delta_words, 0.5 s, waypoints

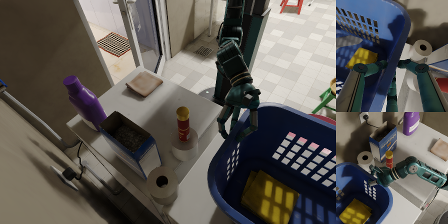R 147 535 311, -25 73 -64, -74 28 61, 11, tips 0 -20 151, 18 10 151, 0 0 149. Camera 782, -7 79 61, 100 9 0

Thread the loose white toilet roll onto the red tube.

R right 41 near 33 tipaway 0 close 11t500513495i485488491m508493494
